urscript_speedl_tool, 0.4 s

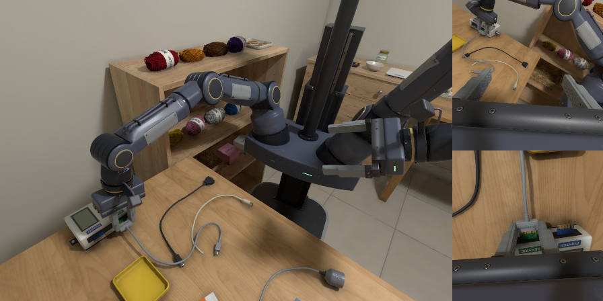R -245 536 385, -8 99 -8, -66 -11 -75, 31. L 242 281 404, -81 41 42, 34 -26 90, 110. Camera 580, 3 60 80, 100 -5 0

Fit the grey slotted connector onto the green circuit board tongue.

speedl(in_tool([-0.023, 0.001, 0.000, 0.00, -0.02, -0.01]), a=5) # right
rq_move(205) # right
speedl(in_tool([-0.001, -0.001, -0.001, 0.00, 0.00, 0.00]), a=5) # left
rq_move(0) # left
